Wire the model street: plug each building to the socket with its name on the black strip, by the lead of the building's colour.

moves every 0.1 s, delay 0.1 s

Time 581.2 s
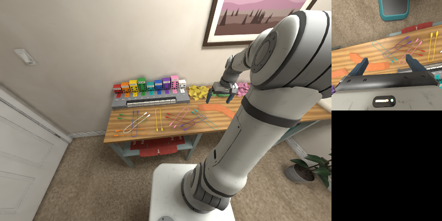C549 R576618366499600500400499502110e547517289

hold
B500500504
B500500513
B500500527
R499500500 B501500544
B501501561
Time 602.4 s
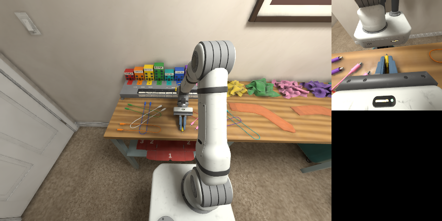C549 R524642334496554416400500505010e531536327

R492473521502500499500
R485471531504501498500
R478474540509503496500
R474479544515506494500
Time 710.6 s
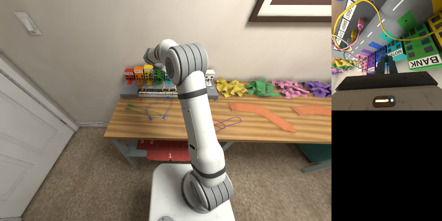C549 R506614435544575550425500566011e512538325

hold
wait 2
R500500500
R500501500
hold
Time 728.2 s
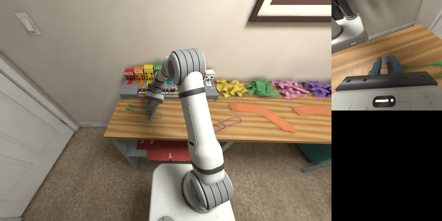C549 R474635357471560425407500536030e514543331

R497514495
R497517493
R498515493
R499512494
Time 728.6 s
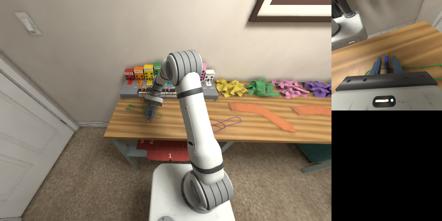C549 R473641355472560425406500535030e513545332

R499507496
R500503498
hold
R500501500501500500470
hold
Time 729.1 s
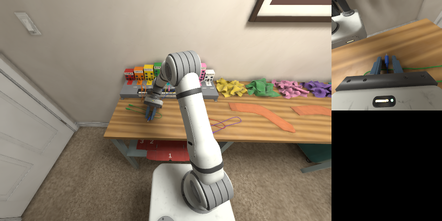C549 R472642354472560425406500535030e512545332

hold
hold
R500501499
hold
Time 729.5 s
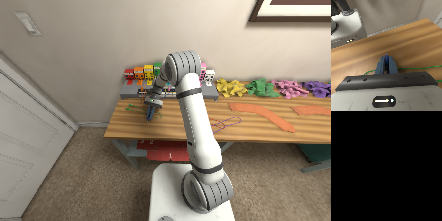C549 R472642354472560425406500535010e512545332

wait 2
R501491503
R504480510
R512470521504498500500
R520468531508496500500
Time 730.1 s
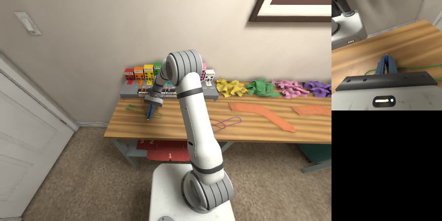C549 R474637357472561426406500535010e514543331

R526472538516493501500
R528477542523491502500
R529481542528488502500
R529483541531487502500
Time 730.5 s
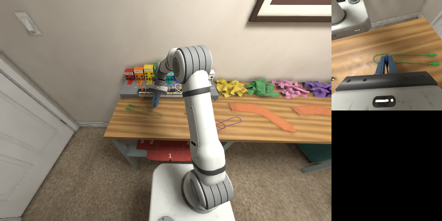C549 R486625375479581445403489520010e520537326

R529485540531487502500
R529486541531487502500
R529487541531487502500
R529487541532487502500
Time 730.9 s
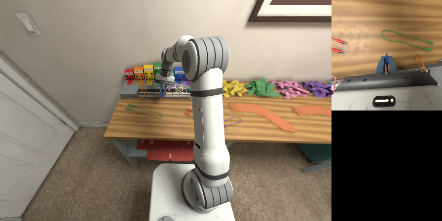C549 R496620390483596476402482498010e526530318

R530487540532487502500
R529487541532487502500
R529488541531488503500
R528489541530488503500
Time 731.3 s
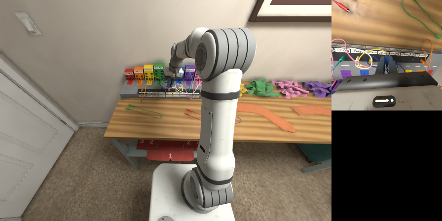C549 R508615407480597517405486473010e532525310

R527490540528489502500
R526491539525490502500
R527493540519493501500
R526498540513495501500
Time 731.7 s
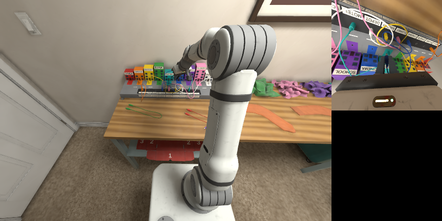C549 R520611423472584547411496455010e537525311

R517506531507497501500
R508511520
R502508509
hold
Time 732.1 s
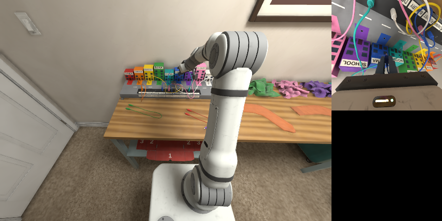C549 R526614435470579554413500452010e540530318

hold
hold
R500500500
hold
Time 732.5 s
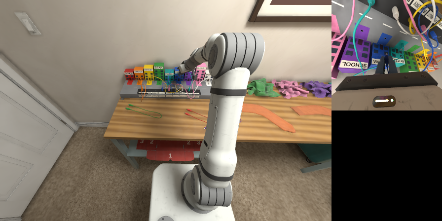C549 R526613435470579554412500452010e540530318

R503503501
R506508503
R507515503
R504521502500500499500
R501524500
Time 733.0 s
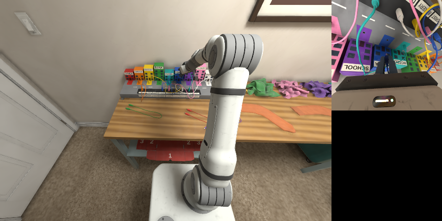C549 R528618436470579554412500452010e541531321

R499525500
R497521499
R494513498
R494508497
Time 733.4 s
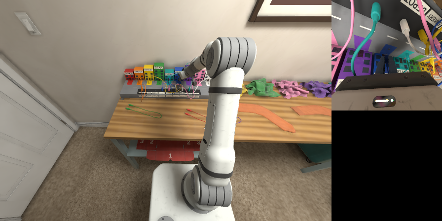C549 R528627436471579554412500452010e540534324

R496506498
R499507499
R500508500
R500509500
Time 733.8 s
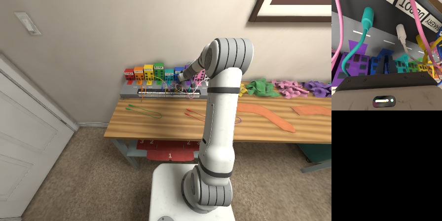C549 R526630435471579554412501452010e540534325

R501512500
R501514500
R500515500
R500515500
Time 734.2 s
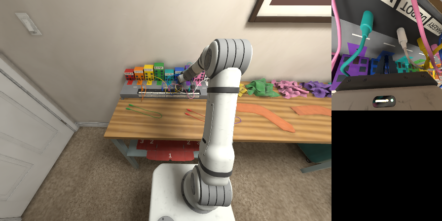C549 R526632436470578555412501452010e540535326

hold
R500509500
R500503500
R500499500
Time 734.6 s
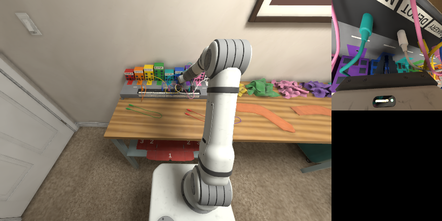C549 R526632435470578555412500452010e540535326

hold
hold
R500499500500500500516
hold
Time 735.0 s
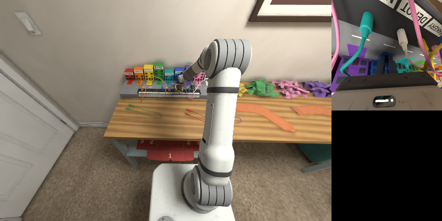C549 R526632435471579554412500452010e540535326

hold
hold
hold
hold
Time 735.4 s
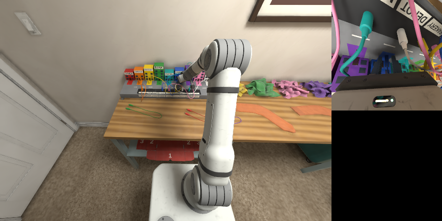C549 R526632435471579554412500452026e540535325

R501498499
R504491494501501500500
R507481487502501500500
R511468478503502500500
R515460470502504501500
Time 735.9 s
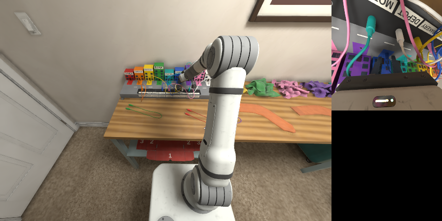C549 R529625430472578556412502453026e541530318

R520460460498507506500
R523468452491511511504
R524482448484515516500
R523494447478517519500
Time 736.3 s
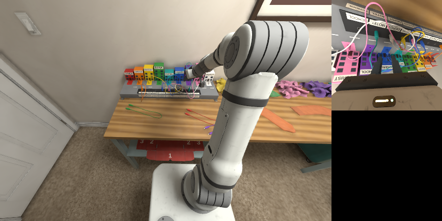C549 R538611412469579553407485468030e543520300

R522503448474518519500
R521506449472519518500
R520508450471519516500
R519510452471519515500
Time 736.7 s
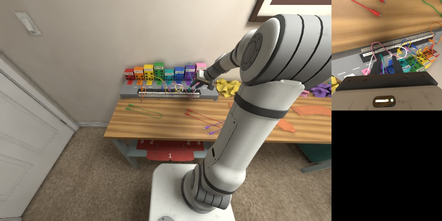C549 R547613388457586528412453510030e546518294

R519511454470519513500
R518511455469519512500
R518512457469519511500
R517513458468518511500
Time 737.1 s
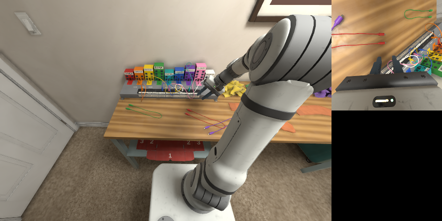C549 R554617372448585508427451547030e551519294

R516513459467518510500
R516512461467517509500
R516513460467516509500
R516515459468515509500
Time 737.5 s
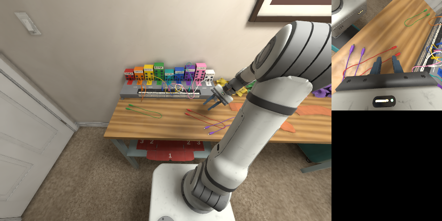C549 R560622355436575485448472581030e559523300

R514520459471514510500
R511523463476512510500
R505525475483507508500
R500522488490502506500
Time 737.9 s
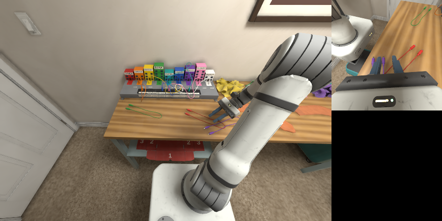C549 R564631341423558474465497594030e570529306

R498514496495500503500
hold
hold
hold
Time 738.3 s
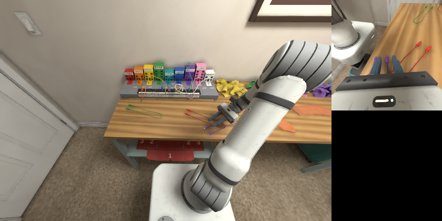C549 R564634340421555471466500594030e573531309

R497505500
R494511499
R492516497
R492516497
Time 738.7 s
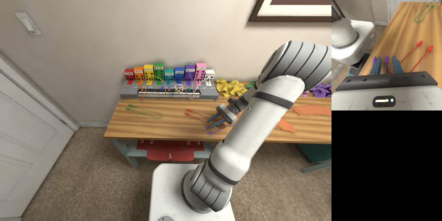C549 R561639339421555471466500594030e573533311

R493513497
R495509498
R498505499
hold
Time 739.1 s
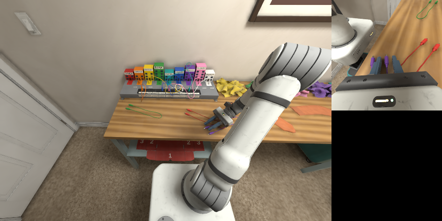C549 R560642338421555471465500594030e574534313

R500500500500500500470
hold
hold
hold
hold
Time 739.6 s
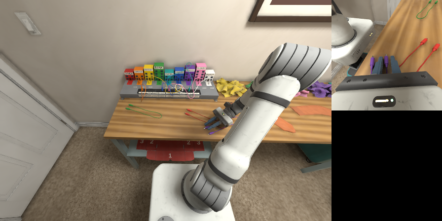C549 R560642339421555471465500594013e574534313

hold
hold
hold
R500491500
R500481500
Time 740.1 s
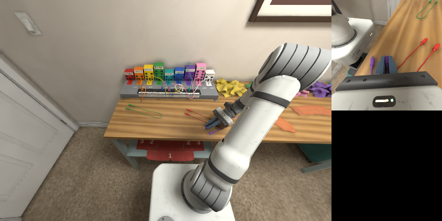C549 R560641338421555471465500594011e573533312

R502469500
R505461501
R508455502500501501500
R510452503500503501500
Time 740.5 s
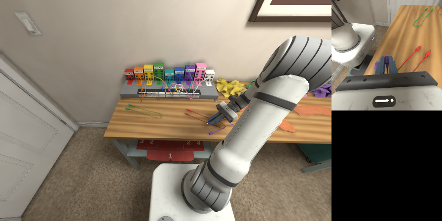C549 R562626339421555472466500594011e568527304

R513451504500507500500
R514451504500512500500
R514451504500517501500
R514451504500520501500
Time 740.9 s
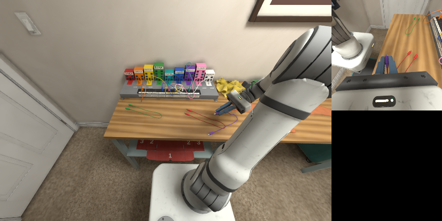C549 R567606341418555485481500598011e564521293

R515452504500521500500
R515452505500522500500
R515452506500523501500
R515452505500523501500
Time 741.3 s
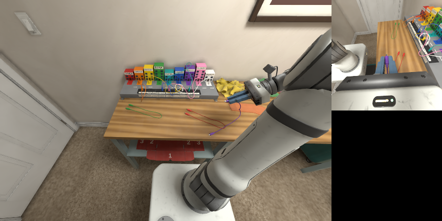C549 R574585343417555511513500599011e557517281

R515453505500523500500
R515453505500523500500
R515452505500523500500
R515452505500523500500
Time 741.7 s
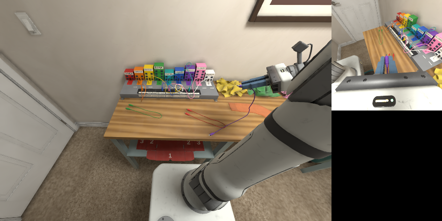C549 R581563345427555540548500588011e549515272

R514452505501523500500
R513452505501523500500
R513451504500523500500
R512451504500523500500
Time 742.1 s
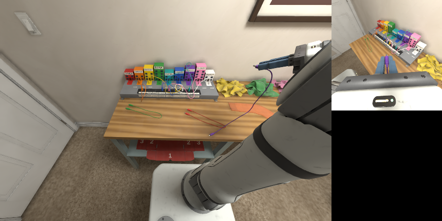C549 R587543347444555562574500567011e540514265

R511451504501523500500
R509451504501523500500
R507450503500520500500
R505450502500517500500
